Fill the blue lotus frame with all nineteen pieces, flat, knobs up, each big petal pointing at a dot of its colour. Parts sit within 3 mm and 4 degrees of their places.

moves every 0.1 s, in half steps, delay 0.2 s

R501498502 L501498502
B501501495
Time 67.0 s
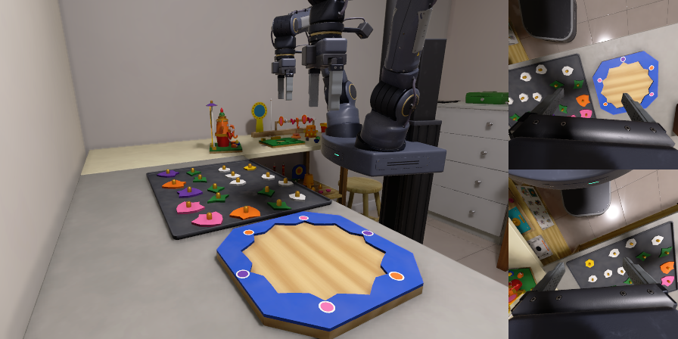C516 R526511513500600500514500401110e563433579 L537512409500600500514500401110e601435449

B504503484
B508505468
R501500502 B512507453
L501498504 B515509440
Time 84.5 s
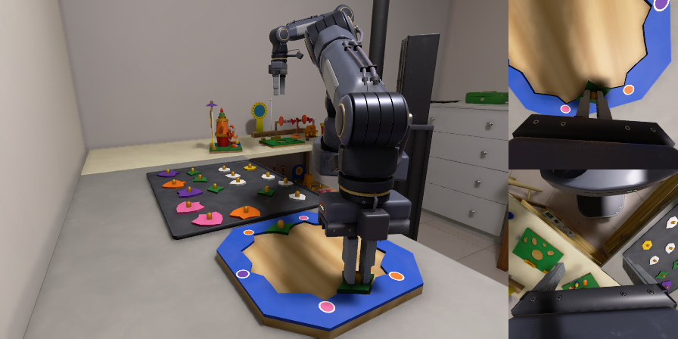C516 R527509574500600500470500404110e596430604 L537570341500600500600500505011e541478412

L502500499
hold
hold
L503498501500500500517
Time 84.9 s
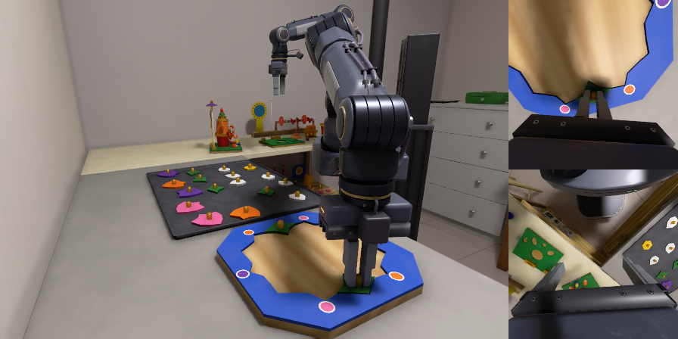C516 R527509574500600500470500404110e596430604 L537571341500600500600500505011e541479412

hold
hold
hold
hold
hold
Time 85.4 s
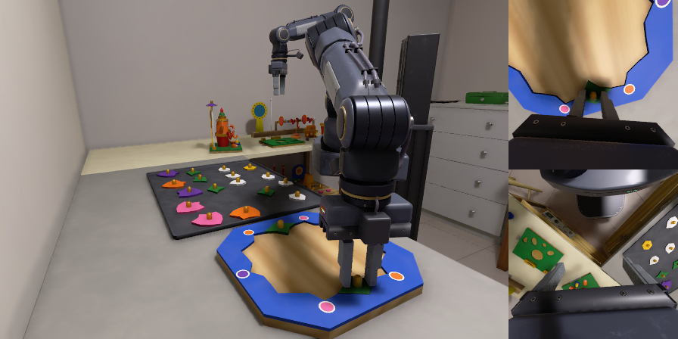C516 R527509574500600500470500404110e596430604 L537571341500600500600500505028e541479412

L503486501
L501474504
L497468516498504501500
L493470530500508500500
L488476553500512500500
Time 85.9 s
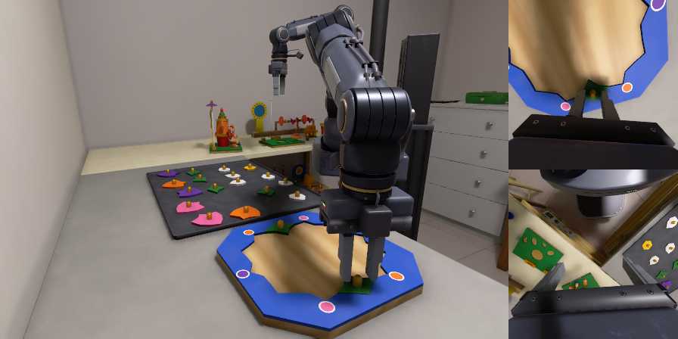C516 R527509574500600500470500404110e596430604 L537568341500600500600500505028e541478412

L482484572500512500500
L476488592500512500500
L474494604500514500500
L472496611500514500500
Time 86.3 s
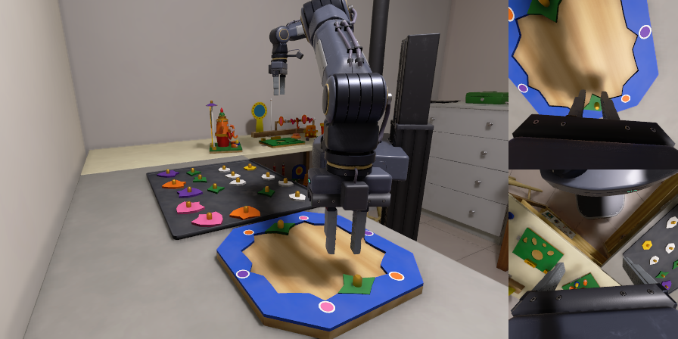C516 R527509574500600500470500404110e596430604 L534563353500600500600500497028e539467419

L472498613502514499500
L474498610502514499500
L472498611500514500500
L470498611500512500500
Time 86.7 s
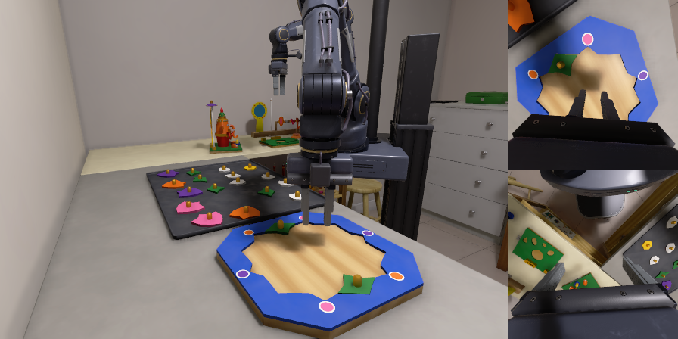C516 R527509574500600500470500404110e596430604 L528563377500600500599500486028e539453432

L471498613502512499500
L472498613502514499500
L472498613500514500500
L472498611500514500500
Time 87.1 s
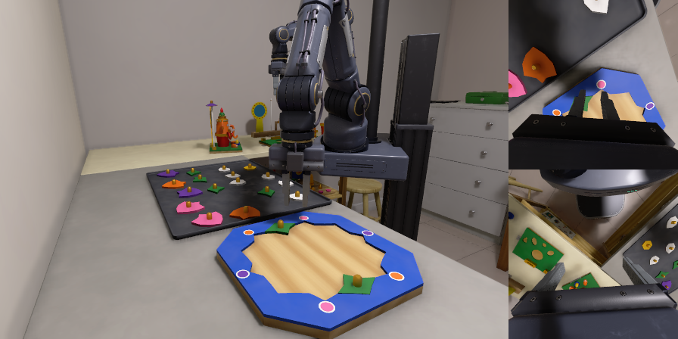C516 R526509574500600500470500404110e596430604 L520563403500600500597500476028e542442445

L472498611502514499500
L472498611503512501500
L472498606501512502500
L474500599500514500500
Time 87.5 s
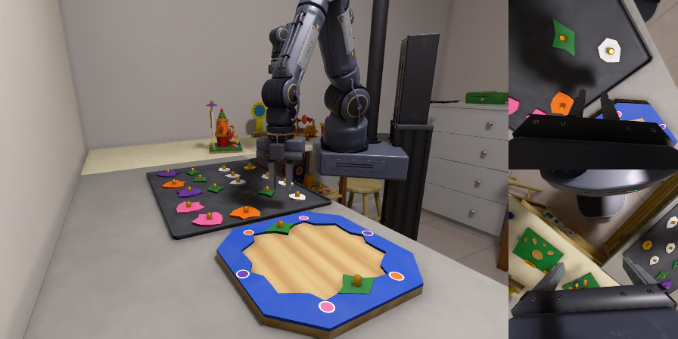C516 R526509574500600500470500404110e596430604 L514563427500600500594500466028e545437453

L478504585500514500500
L486510564502512499500e487502506
L490516546503510501500
L494518527501508502500
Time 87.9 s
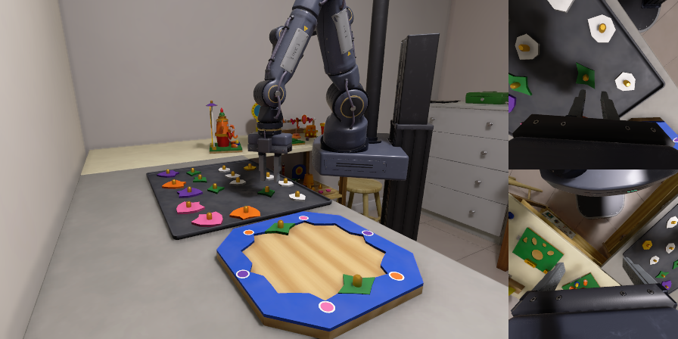C516 R526509574500600500470500404110e596430604 L509564445501600500590499457028e543436457

L498518518500506500500
L501510508
L501502502
hold
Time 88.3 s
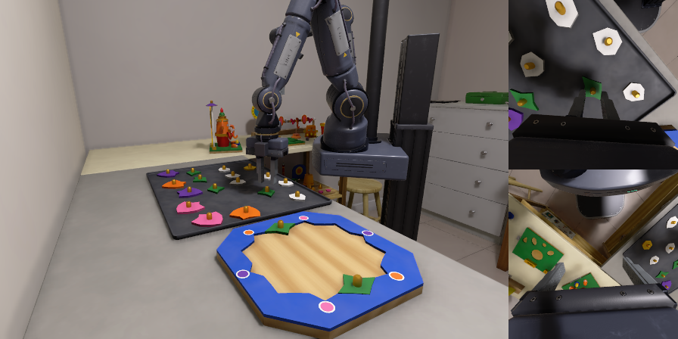C516 R526509574500600500470500404110e596430604 L508568449500600500588500453028e539438457

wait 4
L502500499
hold
hold
hold
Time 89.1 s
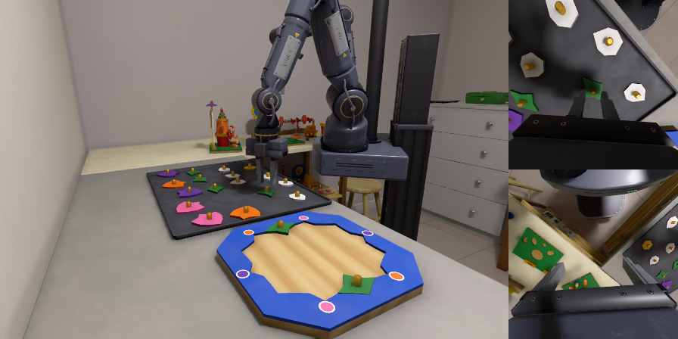C516 R527509574500600500470500404110e596430604 L508568449500600500588500453028e539438457

L502510499
L502522499
L502524499
L503518501
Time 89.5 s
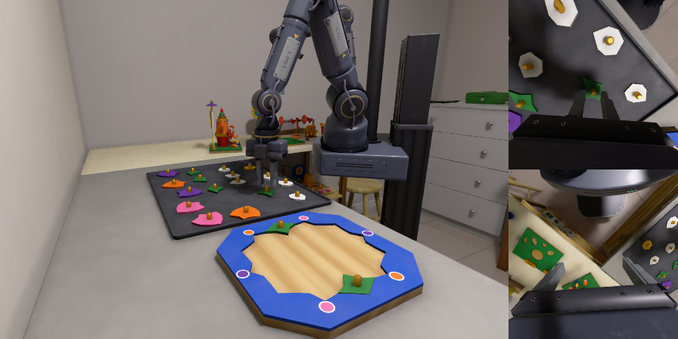C516 R527509574500600500470500404110e596430604 L508570449500600500588500453028e538438457

hold
L503502501
hold
L500498500500500500472
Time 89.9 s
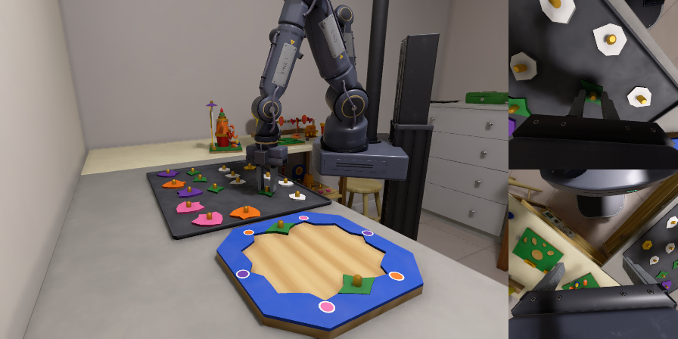C516 R527509574500600500470500404110e596430604 L508573449500600500588500453028e534441457

hold
L503498501
hold
hold
hold
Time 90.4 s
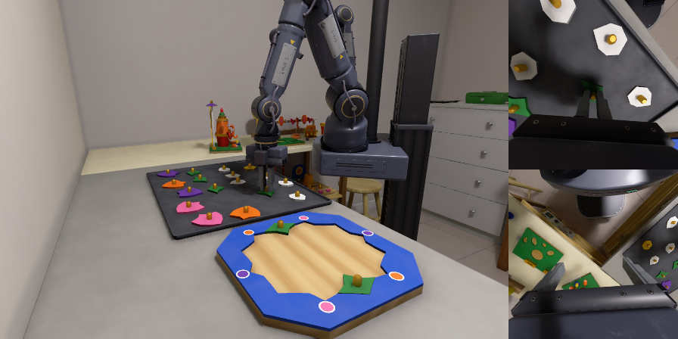C516 R527509574500600500470500404110e596430604 L508573449500600500588500453011e534441457

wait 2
L502482499
L502464499
L509454489500502500500
L516458473500504500500
L525468454500506500500
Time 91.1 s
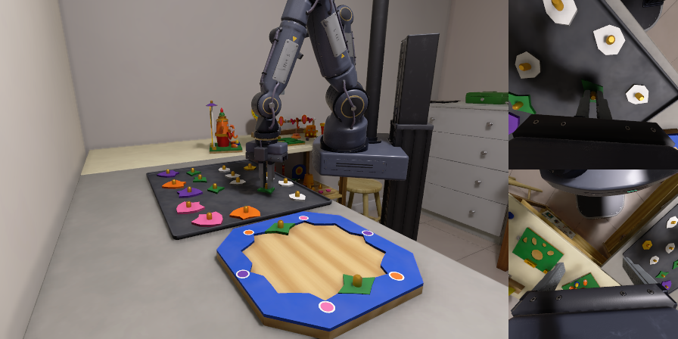C516 R527509574500600500470500404110e596430604 L508568448500600500588500453011e540437457

L534480438500508500500
L543488420500508500500
L547494408500508500500
L551496401498508501500
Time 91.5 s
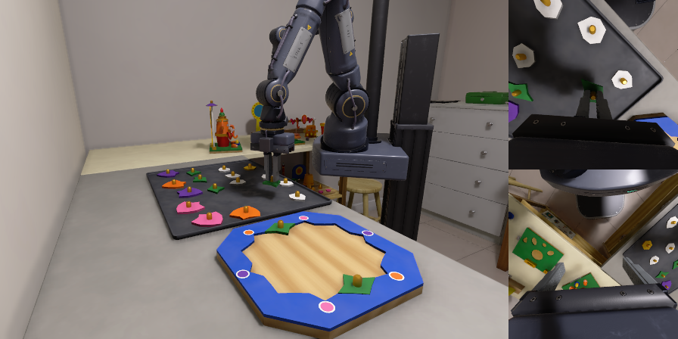C516 R527509574500600500470500404110e596430604 L514562438500600500586500449011e549435454

L553498400498508501500
L552500402500508500500
L550500403499510498500
L552500402497510499500
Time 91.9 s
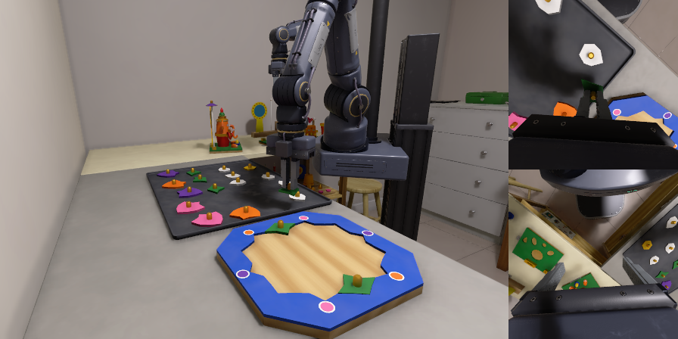C516 R527509574500600500470500404110e596430604 L524562417500600500583500444011e549437449

L552498402498508501500
L554498402500508500500
L550498405500508500500
L552500402498508501500
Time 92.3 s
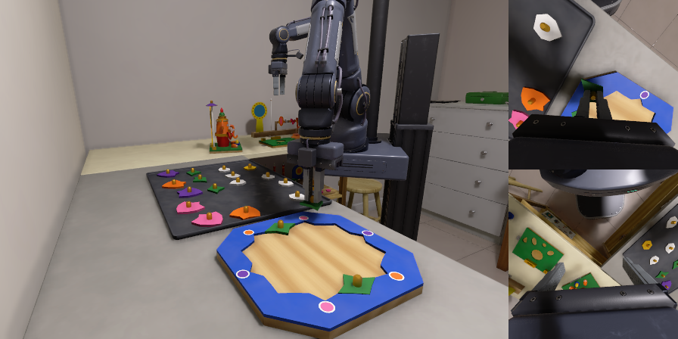C516 R527509574500600500470500404110e596430604 L534562396500600500579500439011e547442441

L549500408498508501500
L545500415499508498500
L540504425499508498500
L530510444498508501500
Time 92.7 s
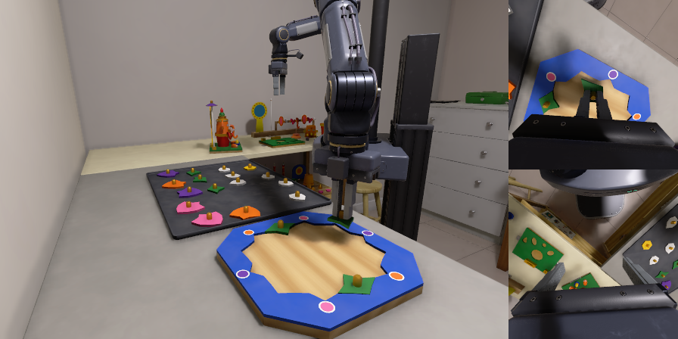C516 R527509574500600500470500404110e596430604 L545562375500600500576500435011e546450430

L523516461498508501500
L513518477
L507518489500502500500
L505512496
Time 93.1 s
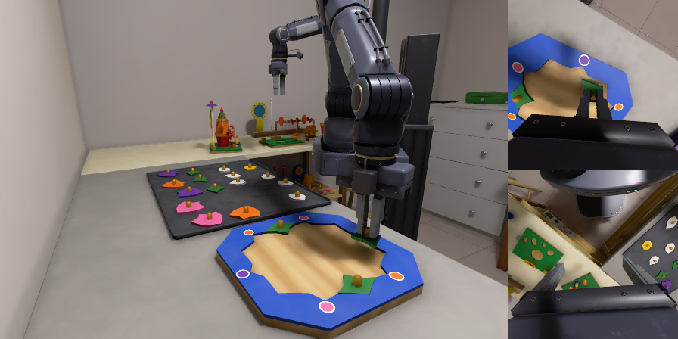C516 R527509574500600500470500404110e596430604 L550565364500600500572500431011e547456425

hold
hold
hold
hold
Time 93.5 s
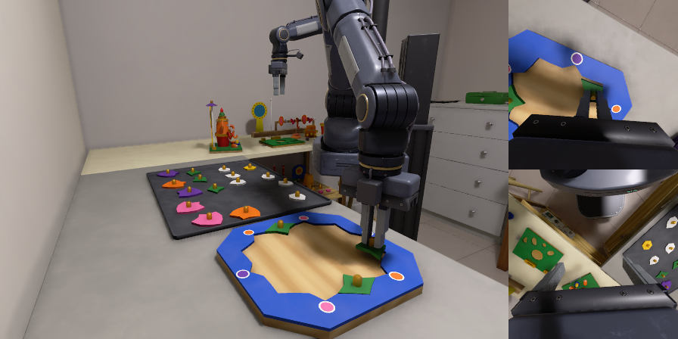C516 R527509574500600500470500404110e596430604 L551567363501600500571500430011e547458422

hold
L501502502
L503508501
L503510501
L503510501
L501508502
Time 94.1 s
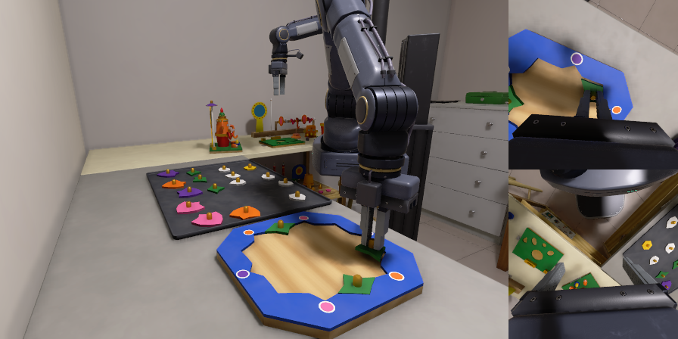C516 R527509574500600500470500404110e596430604 L551569363501600500571500430011e547459422

L503504501
L503502501
L505500503
L505500503
